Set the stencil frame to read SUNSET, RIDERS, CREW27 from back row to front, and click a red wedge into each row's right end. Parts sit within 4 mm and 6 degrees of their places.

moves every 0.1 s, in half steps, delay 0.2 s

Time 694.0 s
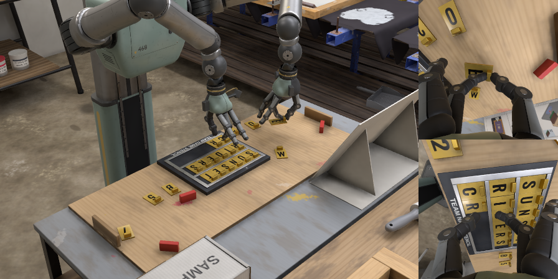C530 R498722639504600494561493421027t500477645i523600631m500521646r477602629e449602609 L548724663496600501600504508003t500512644i523421644m500492645r477416643e565626729

R511490390504542502500 L390498451500550500500e477490409
R511492381504544502500 L388498452500550500500e469492403
R513492382504546502500 L385498453500550500500e463490402
R510492392504542502500 L388498455498548499500
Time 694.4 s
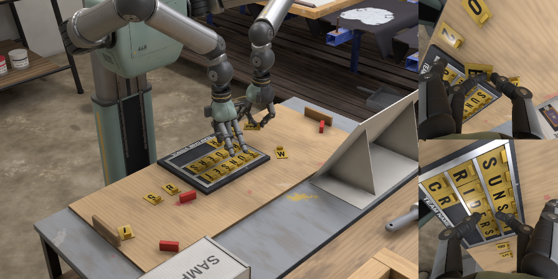C530 R501720616501600497535497406026t500477645i523600631m500521646r477602629e442603600 L525724653497600503595504470003t500512644i523421644m500492645r477416643e560623709

R508492410504534500500 L393502455497548501500
R506494436503526499500 L397504457499546502500
R503496461500516500500 L409510463500540500500
R502496483498506499500 L432514471498530499500
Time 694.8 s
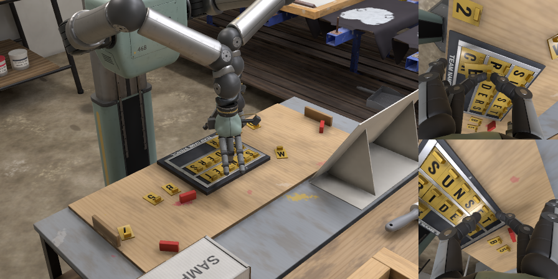C530 R504719596500600501508501400026t500477645i523600631m500521646r477602629e438607595 L502725642498600504578504437003t500512644i523421644m500492645r477416643e549623688

L454516485499520502500
L477516493499510502500e480508477
L492512498
L498508499
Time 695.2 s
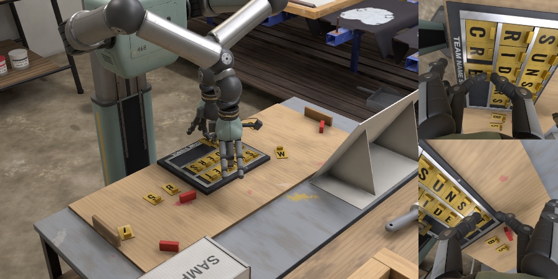C530 R504718593501600500505500400026t500477645i523600631m500521646r477602629e438607595 L491728637499600504566504425003t500512644i523421644m500492645r477416643e542625678

L499502502500500500500
hold
hold
hold
hold
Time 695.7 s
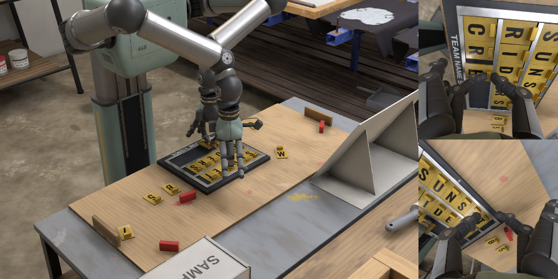C530 R504718593501600500506500400026t500477645i523600631m500521646r477602629e438607595 L491729637498600504566504425003t500512644i523421644m500492645r477416643e541625678

hold
hold
R501498503
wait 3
L499504502496502494500
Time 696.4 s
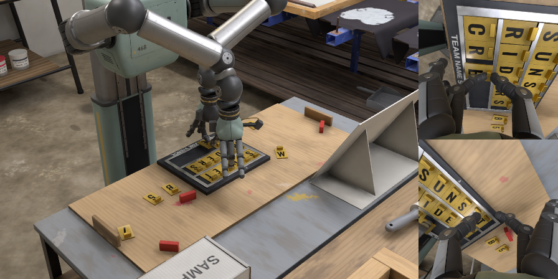C530 R504718593501600500506500400026t500477645i523600631m500521646r477602629e438607595 L491729637498600504566504425003t500512644i523421644m500492645r477416643e541625678

L497510501494502490500
L496512503
L496510503
L497508505498500499500
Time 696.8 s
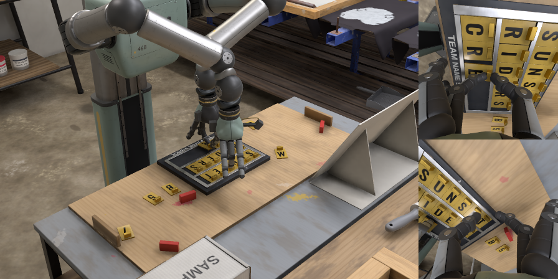C530 R504718593501600500506500400026t500477645i523600631m500521646r477602629e438607595 L491731637503600501566499425003t500512644i523421644m500492645r477416643e540625676

L497504505
L499502506502500501500
hold
L500500504503500504500
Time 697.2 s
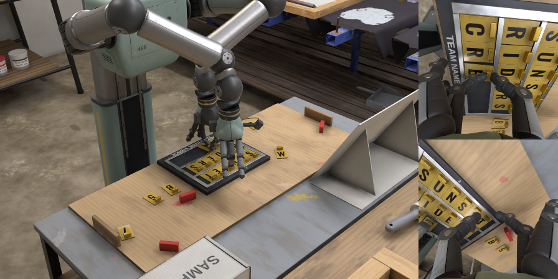C530 R504718593501600500506500400026t500477645i523600631m500521646r477602629e438607595 L490733638503600501566499425003t500512644i523421644m500492645r477416643e540626676

L501500503
hold
hold
hold
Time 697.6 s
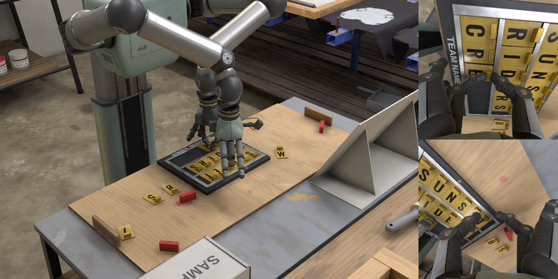C530 R504718593501600500506500400026t500477645i523600631m500521646r477602629e438607595 L491733638501600502566501425003t500512644i523421644m500492645r477416643e541627677

L499500502t500490496m500514494r500497498
Lt500499500m500501500r500499500
R499500502 L500500504t500501500m500499500
R498500504499500497500
R496502503500500496500 Lt500500499m500500499
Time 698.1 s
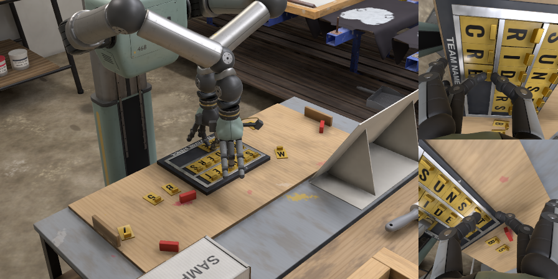C530 R504719593501600500506500400026t500477645i523600631m500521646r477602629e438607595 L491734638501600502566501425006t500514645i523421644m500490646r477416643e541627677

R496502503498500495500 L499496502t500501499i500498499m500499499
R498502504498500495500 L497490501t500505500i500494497m500493500r500496497
R501500503499502493500 L499480502t500510500i500486492m500490501r500489493
R507502512499502493500 L500468504i500484490
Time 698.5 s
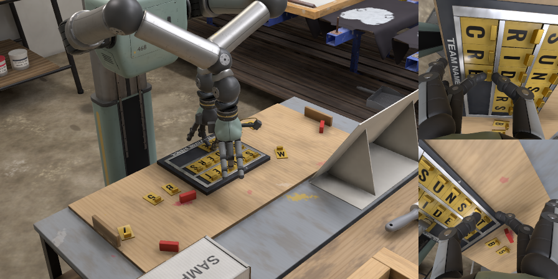C530 R504719593504600499506499400026t500477645i523600631m500521646r477602629e436607594 L491733638501600502566501425010t500516644i523419644m500488645r477415643e541627677

R517504524498500495500 L504462506t500505501i500485490r500489492
R538502545498498495500 L516462517i500489492m500497501r500492493
R558502564498500495500 L531466533r500493494
R577502584499500493500 L552476554t500499500i500496497m500499500r500495495
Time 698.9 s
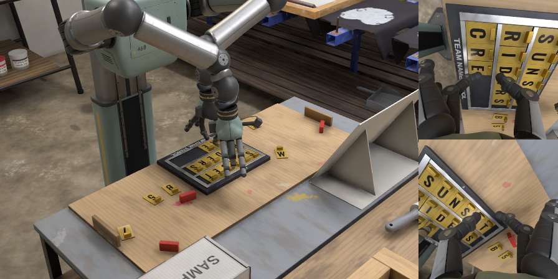C530 R509720598509600498505498400026t500477645i523600631m500521646r477602629e438608595 L492725639501600502566501425026t500524645i523402633m500480646r477403634e543622680

R587502595499500493500 L571488570e553488579
R594502601499500493500 L583492582500498500500i500499499e560490600
R592504600498500495500 L587492586e560494615
R584508594498500495500 L588494589500498500500e553500625
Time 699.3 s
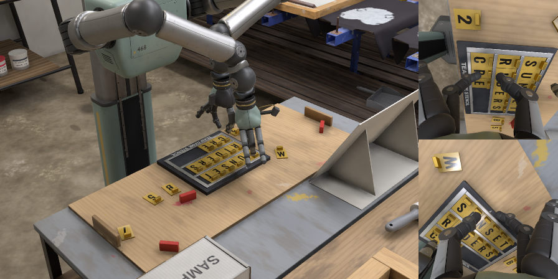C530 R528721618513599498505497400026t500477645i523600631m500521646r477602629e453613606 L507722654501600502566501425026t500523645i523398630m500479646r477398629e554619698

R576512586499500493500 L588494589e543504632
R559518566499500493500e545550549 L583492585e532508631
R540526546 L578492578e521514626
R518528522 L563494562501498498500e510514603
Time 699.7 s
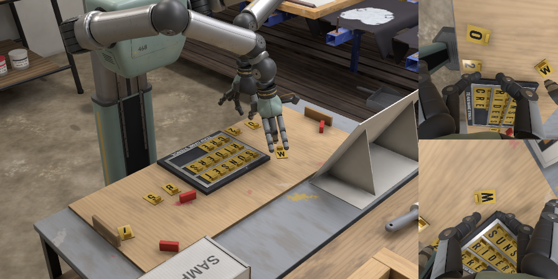C530 R545724636517599496505496400026t500477645i523600631m500521646r477602629e466621620 L526721673500600501567501426026t500523645i523398629m500479646r477398629e563619727

R505526507e510532507 L548496548e503512577
R499520502e504534495 L526496528
R496512498 L510496511
L503498504
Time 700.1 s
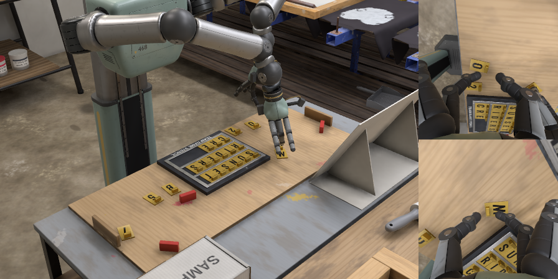C530 R548730639517598496505496400026t500477645i523600631m500521646r477602629e469628623 L537720684500600501567501426026t500523645i523398629m500479646r477398629e564622745

hold
R496498503
hold
hold
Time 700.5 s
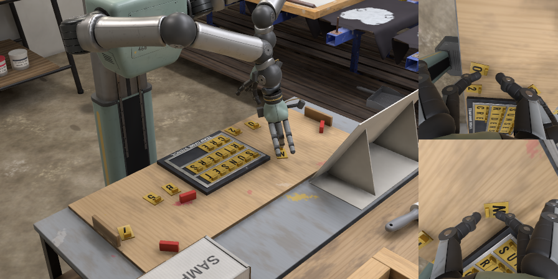C530 R548731639518598496505496400026t500477645i523600631m500521646r477602629e469629622 L538720685500600502567501426026t500523645i523398629m500479646r477398629e564622746

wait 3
R495498497 L496498500
hold
L496498498
hold
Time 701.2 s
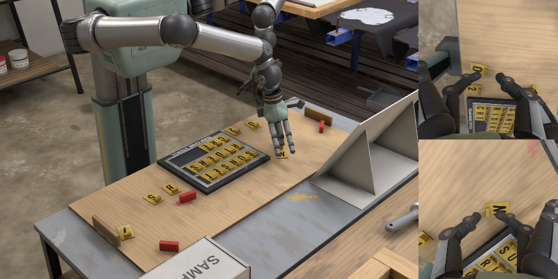C530 R548731639518598496505496400026t500477645i523600631m500521646r477602629e469629622 L538720685500600502567501426026t500523645i523398629m500479646r477398629e564622745

hold
R496508503t500502500i500502498m500499500 L496498500
R496518503499500497500t500506500m500495500
R496520503 L492498498
